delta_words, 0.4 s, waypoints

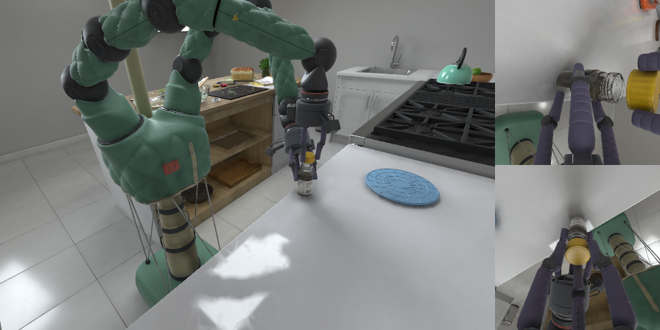R 156 292 580, -1 100 0, -68 0 -73, 38. L 154 378 594, 7 64 -76, 7 -77 -64, 49. Camera 424, -2 48 88, 100 3 0

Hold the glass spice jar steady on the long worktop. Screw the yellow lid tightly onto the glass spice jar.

R down 5 away 1 close 10 L right 0 tipaway 0 close 9
